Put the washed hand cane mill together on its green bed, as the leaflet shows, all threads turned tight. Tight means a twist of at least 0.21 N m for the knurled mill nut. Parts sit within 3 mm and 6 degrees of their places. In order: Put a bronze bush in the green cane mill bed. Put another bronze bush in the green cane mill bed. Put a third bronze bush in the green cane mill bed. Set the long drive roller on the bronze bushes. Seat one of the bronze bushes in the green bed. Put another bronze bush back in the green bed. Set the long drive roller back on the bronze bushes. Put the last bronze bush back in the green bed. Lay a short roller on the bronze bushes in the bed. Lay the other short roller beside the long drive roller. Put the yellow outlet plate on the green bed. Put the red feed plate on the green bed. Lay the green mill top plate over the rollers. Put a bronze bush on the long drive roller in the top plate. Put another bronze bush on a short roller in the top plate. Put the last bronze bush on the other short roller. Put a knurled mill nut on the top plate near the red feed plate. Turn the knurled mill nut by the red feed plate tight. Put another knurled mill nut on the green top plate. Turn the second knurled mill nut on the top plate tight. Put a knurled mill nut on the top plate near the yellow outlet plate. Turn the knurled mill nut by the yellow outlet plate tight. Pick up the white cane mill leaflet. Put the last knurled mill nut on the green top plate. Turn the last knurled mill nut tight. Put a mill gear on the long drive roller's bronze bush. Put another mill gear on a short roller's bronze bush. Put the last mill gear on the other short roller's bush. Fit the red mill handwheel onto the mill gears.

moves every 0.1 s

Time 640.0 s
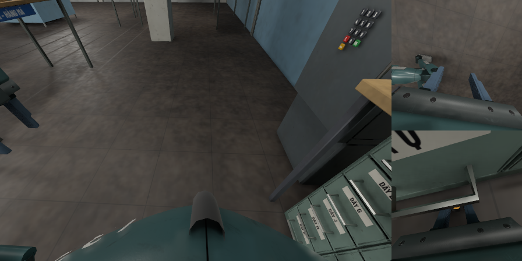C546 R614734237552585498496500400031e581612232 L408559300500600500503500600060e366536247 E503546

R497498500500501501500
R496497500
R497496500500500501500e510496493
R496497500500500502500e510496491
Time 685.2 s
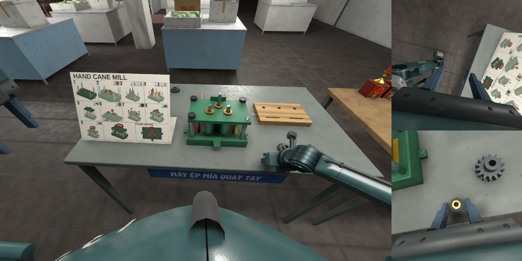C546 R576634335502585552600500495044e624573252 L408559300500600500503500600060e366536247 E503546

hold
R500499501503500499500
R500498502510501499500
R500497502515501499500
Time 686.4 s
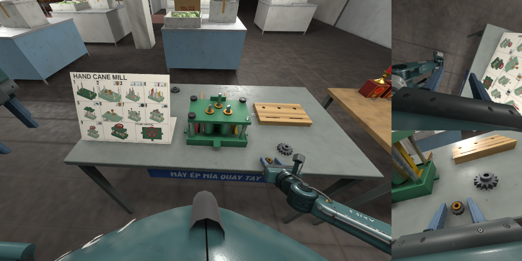C546 R576632337505544590600500494047e622581236 L408559300500600500503500600060e366536247 E503546

R501499501517500499500
R500499501517500499500
R500499502518501498500
R500499502518501498500
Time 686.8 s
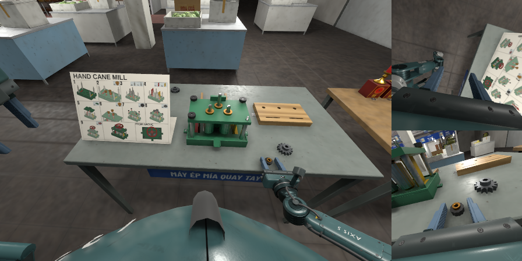C546 R576632337506523597600500494047e617589232 L408558300500600500503500600060e366536247 E503546

R500500501517500499500
R500499501514499499500
hold
R500499500502500500500
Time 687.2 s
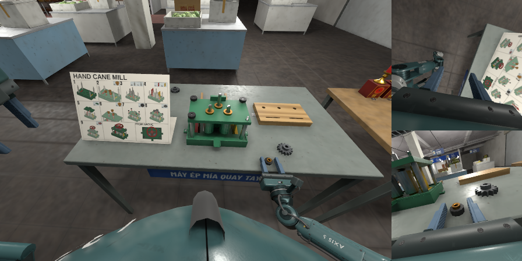C546 R576632338506501600600499494047e612593231 L408558300500600500503500600060e366536247 E503546

R500500500
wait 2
R500501500
R500502500
R500503500
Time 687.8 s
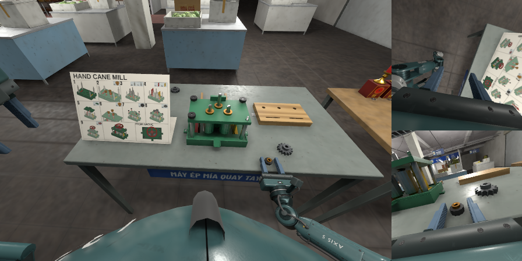C546 R576632338506500600600500494047e612594231 L408558300500600500503500600060e366536247 E503546

R500503500
R500500500
hold
hold
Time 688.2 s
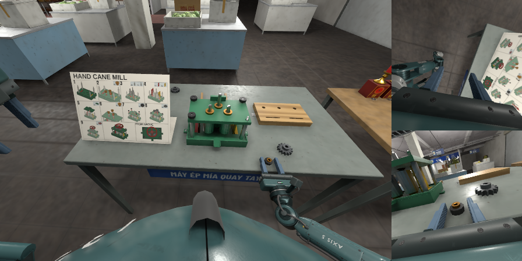C546 R576632338506500600600500494047e612594231 L408558300500600500503500600060e366536247 E503546

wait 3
R500500500500500500460
R500500500500500500460
R500500500500500500460
R500500500500500500464
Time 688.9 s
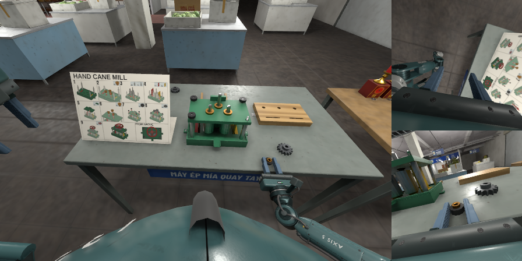C546 R576632338506500600600500494031e612594231 L408558300500600500503500600060e366536247 E503546

hold
hold
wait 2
R500496500
R500491500
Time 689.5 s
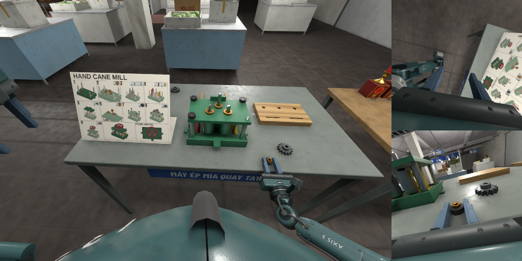C546 R576632338506500600600500494030e612594231 L408558300500600500503500600060e366536247 E503546

R500486500
R500484500
R500484500
R500486500500500496500
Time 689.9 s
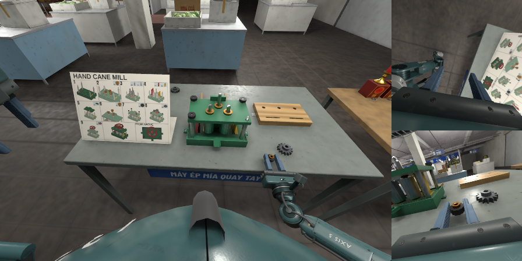C546 R576625338506500600600500494030e614591230 L408558300500600500503500600060e366536247 E503546

R500491500499500478500
R500497500498500459500
R500500500497499450500
R500500500497499448500e504495507
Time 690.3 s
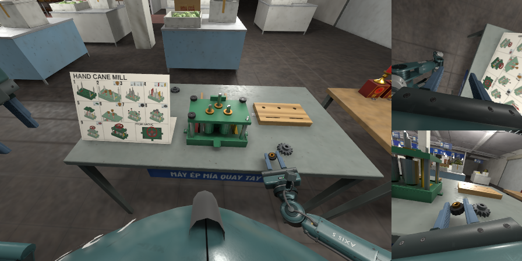C546 R576623337506500600591459495030e616589231 L408558300500600500503500600060e366536247 E503546

R500500500497500448500
R500500501497500447500
R500500500497500448500
R500500500497500448500
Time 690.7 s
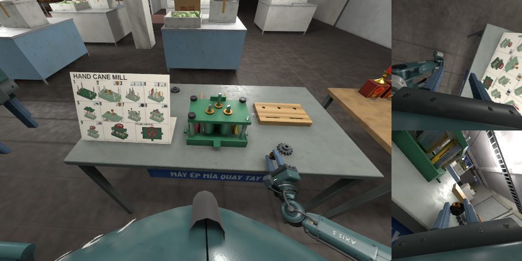C546 R576623338506500600527404498030e617588233 L408558300500600500503500600060e366536247 E503546

R500500500497499448500
R501500500497499448500e504495507
R500500500497500448500
R500500500497500447500
